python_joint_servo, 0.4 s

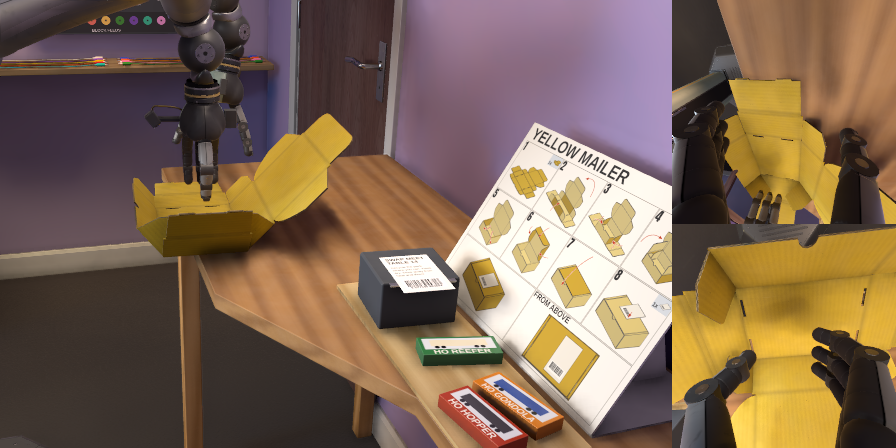R joints 115 18 -113 110 -68 17 94, 470 -55 925, 0 0 -100, 7 100 0, 64, tips 0 -42 145, 23 40 146, 0 40 147, -23 40 147. L joints 115 35 -125 90 -67 37 -46, 536 210 918, -22 -21 -95, 97 -19 -18, 126, tips 0 76 145, 23 -74 147, 0 -74 147, -23 -74 146. Torso joints 676. Base. Camera 258 -1339 1386, 31 87 -38, 95 -32 5
right.servo_j([2.005, 0.320, -1.966, 1.915, -1.193, 0.305, 1.642])
right.gripper.move(0.064)
right.move_thumb(0.000, -0.042, 0.145)
right.move_index(0.023, 0.040, 0.146)
right.move_middle(0.000, 0.040, 0.147)
right.move_ring(-0.023, 0.040, 0.147)
left.servo_j([2.001, 0.614, -2.189, 1.579, -1.162, 0.644, -0.800])
left.gripper.move(0.126)
left.move_thumb(0.000, 0.076, 0.145)
left.move_index(0.023, -0.074, 0.147)
left.move_middle(0.000, -0.074, 0.147)
left.move_ring(-0.023, -0.074, 0.146)
torso.move(0.676)
base.move(0.000, 0.000, 0.000)

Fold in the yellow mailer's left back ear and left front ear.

right.servo_j([1.906, 0.296, -2.007, 1.891, -1.152, 0.204, 1.638])
right.gripper.move(0.065)
right.move_ring(-0.023, 0.041, 0.147)
left.move_ring(-0.023, -0.073, 0.146)
